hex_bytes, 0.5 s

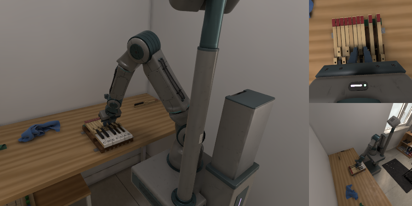R -243 577 964, -32 85 41, 79 0 61, 18. Base. Camera 649, 2 41 91, 100 -5 0

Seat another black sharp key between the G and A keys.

A4FA716B774680A94CD5E800800800
